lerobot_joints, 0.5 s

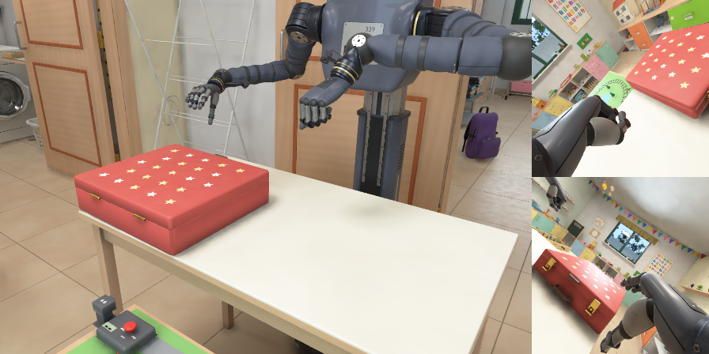R joints -53 30 50 116 -54 44 102, 323 -450 171, 60 22 -77, 72 26 64, 96, tips 15 -12 123, 21 105 124, 4 106 126, -13 107 122, -28 105 102. L joints 83 42 -88 124 46 -72 66, 496 69 237, 9 -2 -100, -92 38 -9, 0, tips 34 -64 102, 20 -42 64, 6 -40 64, -10 -38 59, -22 -37 55. Torso joints 712. Base. Camera 1341 560 533, -74 -55 -38, -60 80 0
{"right_j1.pos": -52.5, "right_j2.pos": 29.6, "right_j3.pos": 49.8, "right_j4.pos": 115.8, "right_j5.pos": -54.2, "right_j6.pos": 43.8, "right_j7.pos": 101.9, "right_grip.pos": 100, "right_thumb_x.pos": 14.7, "right_thumb_y.pos": -12.0, "right_thumb_z.pos": 123.0, "right_index_x.pos": 21.1, "right_index_y.pos": 105.4, "right_index_z.pos": 124.3, "right_middle_x.pos": 4.1, "right_middle_y.pos": 105.8, "right_middle_z.pos": 125.7, "right_ring_x.pos": -12.6, "right_ring_y.pos": 106.9, "right_ring_z.pos": 121.5, "right_little_x.pos": -28.3, "right_little_y.pos": 104.5, "right_little_z.pos": 102.1, "left_j1.pos": 82.7, "left_j2.pos": 41.8, "left_j3.pos": -88.0, "left_j4.pos": 124.3, "left_j5.pos": 45.6, "left_j6.pos": -71.7, "left_j7.pos": 66.1, "left_grip.pos": 0, "left_thumb_x.pos": 34.2, "left_thumb_y.pos": -64.2, "left_thumb_z.pos": 102.2, "left_index_x.pos": 20.3, "left_index_y.pos": -42.0, "left_index_z.pos": 63.8, "left_middle_x.pos": 5.6, "left_middle_y.pos": -40.3, "left_middle_z.pos": 64.1, "left_ring_x.pos": -9.7, "left_ring_y.pos": -37.6, "left_ring_z.pos": 58.5, "left_little_x.pos": -22.0, "left_little_y.pos": -37.1, "left_little_z.pos": 54.5, "t1.pos": 712.4, "forward.pos": 0.0, "left.pos": 0.0, "turn_left.pos": 0.0}

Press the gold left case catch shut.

{"right_j1.pos": -52.6, "right_j2.pos": 29.6, "right_j3.pos": 49.8, "right_j4.pos": 115.9, "right_j5.pos": -54.3, "right_j6.pos": 43.8, "right_j7.pos": 101.9, "right_grip.pos": 100, "right_thumb_x.pos": 14.8, "right_thumb_y.pos": -12.1, "right_thumb_z.pos": 123.4, "right_index_x.pos": 21.0, "right_index_y.pos": 105.2, "right_index_z.pos": 124.6, "right_middle_x.pos": 4.1, "right_middle_y.pos": 105.9, "right_middle_z.pos": 125.7, "right_ring_x.pos": -12.6, "right_ring_y.pos": 107.1, "right_ring_z.pos": 121.5, "right_little_x.pos": -27.8, "right_little_y.pos": 104.8, "right_little_z.pos": 102.2, "left_j1.pos": 82.4, "left_j2.pos": 46.3, "left_j3.pos": -87.4, "left_j4.pos": 127.6, "left_j5.pos": 46.4, "left_j6.pos": -72.2, "left_j7.pos": 66.0, "left_grip.pos": 0, "left_thumb_x.pos": 34.2, "left_thumb_y.pos": -65.0, "left_thumb_z.pos": 101.6, "left_index_x.pos": 20.4, "left_index_y.pos": -41.6, "left_index_z.pos": 63.0, "left_middle_x.pos": 5.4, "left_middle_y.pos": -39.5, "left_middle_z.pos": 64.3, "left_ring_x.pos": -9.8, "left_ring_y.pos": -38.0, "left_ring_z.pos": 59.0, "left_little_x.pos": -21.6, "left_little_y.pos": -36.8, "left_little_z.pos": 55.1, "t1.pos": 712.4, "forward.pos": 0.0, "left.pos": 0.0, "turn_left.pos": 0.0}
